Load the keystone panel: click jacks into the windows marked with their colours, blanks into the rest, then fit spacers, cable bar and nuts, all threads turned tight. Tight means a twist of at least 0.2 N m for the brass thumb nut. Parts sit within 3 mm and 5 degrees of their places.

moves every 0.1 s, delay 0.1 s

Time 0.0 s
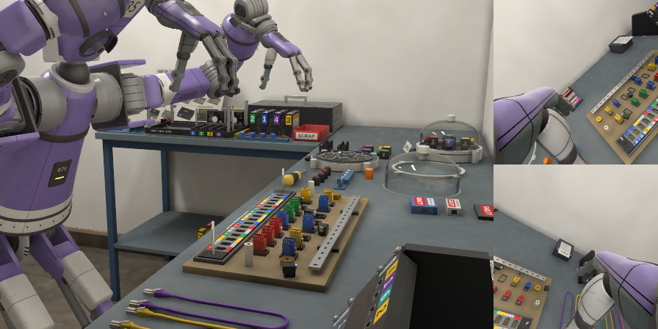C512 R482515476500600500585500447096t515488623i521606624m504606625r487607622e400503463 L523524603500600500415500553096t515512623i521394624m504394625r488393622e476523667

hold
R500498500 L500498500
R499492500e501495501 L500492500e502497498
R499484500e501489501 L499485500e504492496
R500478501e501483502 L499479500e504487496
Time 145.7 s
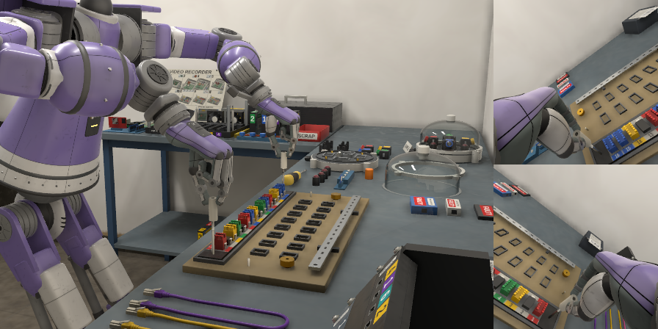C512 R485563481504600496594495466002t515534625i517557626m507545562r489543556e402504443 L523563587505600498406506533003t515466624i516441626m507455563r489457556e483499669

R499504500 L500504500
R499506499 L500505500
R500507499 L500505500
Rt505518494i502483494
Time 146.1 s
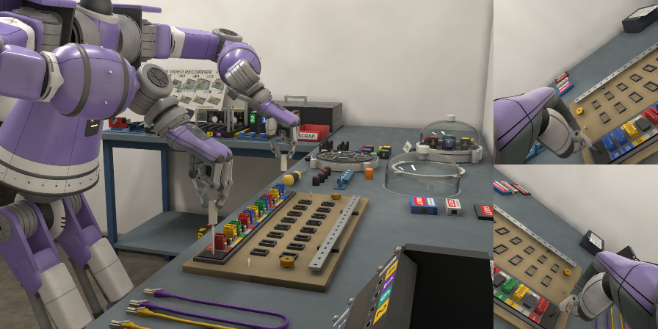C512 R485565481504600496594495466002t515534624i517558626m507545562r489543556e402504443 L523565587505600498406506533003t515466624i516441626m507455563r489457557e483500668

hold
hold
R500508500 L500508500
R500516500 L500516500
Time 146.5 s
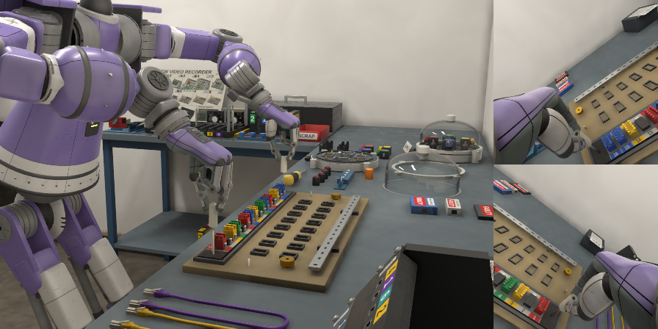C512 R485566481504600496594495466002t517535625i516558626m507545562r489543556e402504443 L523566587505600498406506533003t515466624i516441626m507455563r489457557e483500668

R500519500 L500520500
R500518500 L500519500
R501519500 L500519500
R501518501 L501518500
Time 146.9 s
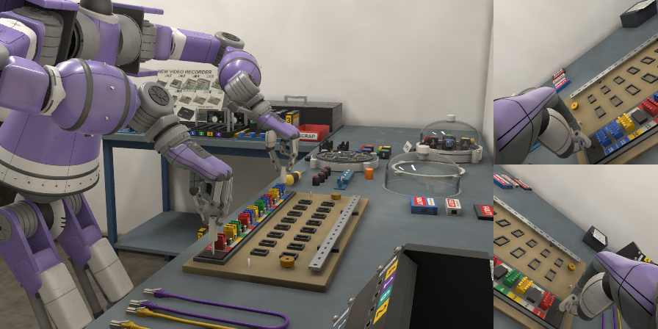C512 R485573481504600496594495466002t517534625i516558626m507545562r489543556e403507444 L523574587505600498406506533003t515466624i516441626m507455563r489457557e484503667

R500512500500500499500 L501512500
R501506500t501514495i502487495 L500506500t502495499i501506499
Rt500505499i500496499 Lt500498500i500502500
Rt500499500i500501500 Lt500501500i500499500
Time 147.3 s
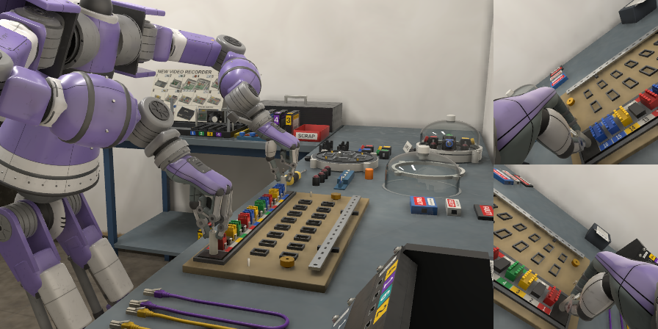C512 R485579481505600496594494466002t517534625i516558626m507545562r489543556e404510444 L523579587506600498406506533003t515466624i516442626m507455563r489457557e485505666

Rt501499500i500502500 L501501500i500498500
Rt501499500i500502500 Lt500502499i500498499
Rt501499500i500502500 Lt500502500i499497500
Rt500495500i499506500m500500502r500499502 Lt500505500i499493500m500501501r500501501
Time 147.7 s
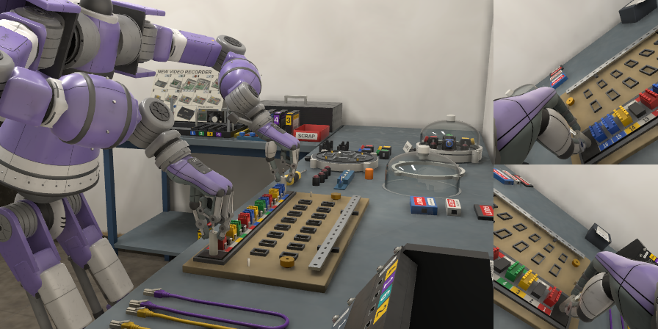C512 R485579481505600496594494466006t517531625i516560626m507545562r489543556e404510444 L523579587505600498406506533006t515468624i516440626m507455564r489457557e485505666

Rt499491499i499509499m500497504r500499505 Lt500506500i499493500m500502504r500501505
Rt498494499m500500505 Lt500504500m500501503r500501505
Rt499498500i500504500m500498505r501499505 Lt500502500m500500507r500501506
Rt499501500m500500507r501499505 Li500499500r501501505
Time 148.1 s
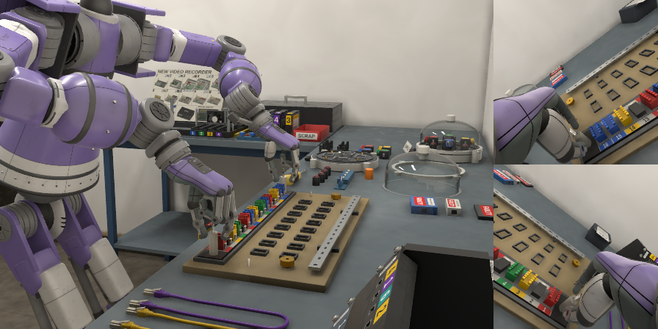C512 R485579481505600496594494466016t516524624i515567625m507543566r489542560e404510444 L523579587505600498406506533014t515474624i515433625m507457567r489459561e485505666

Lm500500505
Ri500499500m499501504r500499503
Rr500499502 Lm500500502r500500501
Rm500501502
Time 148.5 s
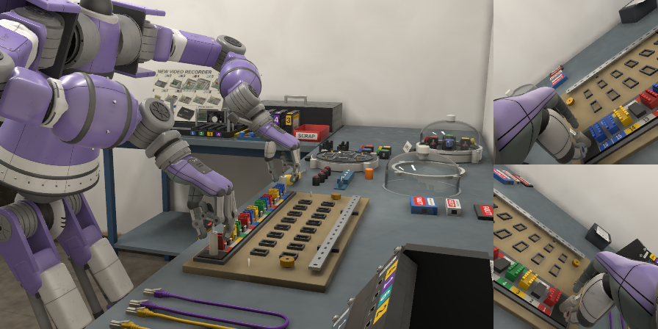C512 R485579481505600496594494466016t515525624i515569626m506543573r490541565e404510444 L523579587505600498406506533015t515475624i515432625m507457572r490460566e485505666

R500498500t500498500i500501500 L500497500t500502500i500498500
R500485500m500500501 L500485500
R501472499 L501473499i500499500
R509471496 L509471497e502485500
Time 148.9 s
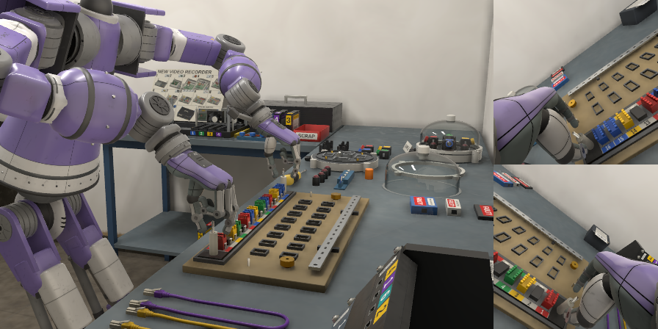C512 R485574481505600496594494466018t515524624i515570626m506544574r490540566e403509444 L523575587506600498406506533018t515476624i515430625m507456574r490460566e485504667

R520478493 L519477493m500500501e507488495
R533488489e521494502 L533488489e514494486
R542497486501500500500e527497504 L542497485501501500500e519497479
R549500483e532501506 L549499483e521498474
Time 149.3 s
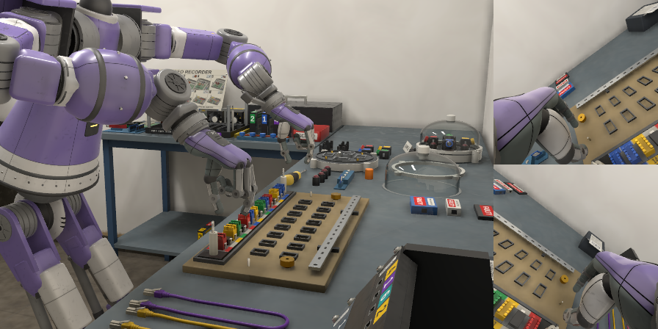C512 R496566477505600497594494466018t515523624i515570626m506543574r490540566e408505444 L534567583505600498406505533018t515476624i515430625m507457574r490460566e487500664

R552501482501500499500e534503508 L551500482e521500471
R549506483e534505511 L549506483e520503470
R547512484e533507513 L547513484e518506468
R539521486e529511514 L539522487e515510470
